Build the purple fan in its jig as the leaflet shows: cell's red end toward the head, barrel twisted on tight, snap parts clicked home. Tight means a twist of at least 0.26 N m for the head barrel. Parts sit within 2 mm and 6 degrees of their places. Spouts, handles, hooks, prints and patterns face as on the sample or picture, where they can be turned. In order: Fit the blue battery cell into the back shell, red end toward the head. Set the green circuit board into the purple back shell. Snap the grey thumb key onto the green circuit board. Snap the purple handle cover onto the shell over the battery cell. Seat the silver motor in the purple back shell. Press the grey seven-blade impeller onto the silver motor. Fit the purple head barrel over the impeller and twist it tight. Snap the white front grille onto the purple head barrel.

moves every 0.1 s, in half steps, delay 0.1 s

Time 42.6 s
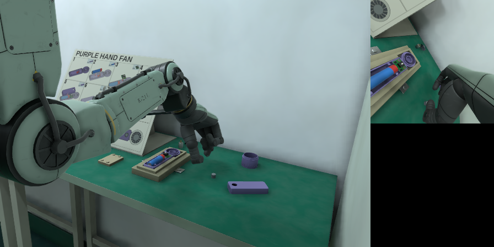C517 R520581433536592485537500593017t522531629i523581630m508552589r487549580e454532335

R518510487497466493500
R520510489499466492500
R518512491499468492500
R511514494499478496500
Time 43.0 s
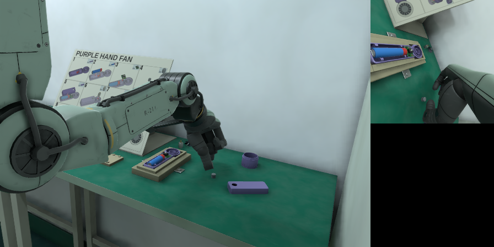C517 R524583431543590493515500599017t522531629i523581630m508552589r487549580e452532333

R507514497500488498500
R502510498
hold
hold
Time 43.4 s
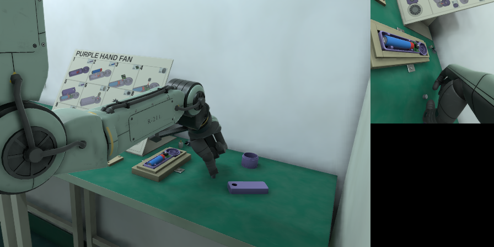C517 R525585431545589497507500600017t522531629i523581630m508552589r487549580e452532332

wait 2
R502506500t500504499i500497500
R502514500t500505500i500496501
R504520501i500496501
R506524499i500495500
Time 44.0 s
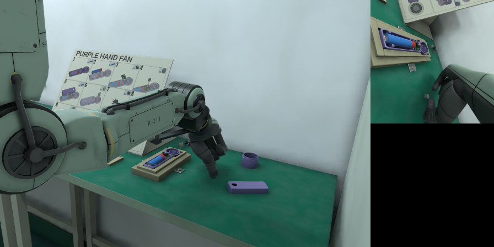C517 R526587431545589497507500600012t522535629i523578631m508552589r487549580e452532332

R506520499t500502500i501494500
R502516498i501494500
R502508500t500503500i501495500
Rt500503500i501494500
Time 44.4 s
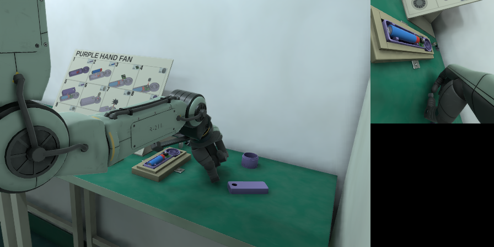C517 R527591431545589497507500600006t522537629i524572631m508552589r487549580e452532333

Rt500503500i500495500
Rt500503500i500495500
Rt500500499i500499499
Rt501502498i501497498m500500499r500500499
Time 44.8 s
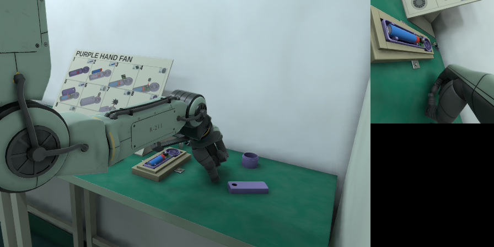C517 R527591431545589497507500600001t522540630i525567631m508552589r487549580e452532333

Rt501505497i501495497m500500496r500500496
Rt501507497i501494497
Rt500505498i500495498m500500496r500500496
Rt500504499i500497499m500500496r500500497
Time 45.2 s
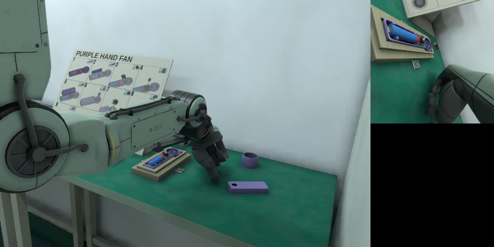C517 R527591431545589497507500600000t522541628i525566630m508553586r487549576e452532333

R500500500t500503499m500500496r500500497
R500490500m500500496r500500497
R498480502500498500500m500500497r500501497
R485470508500492500500m500501498
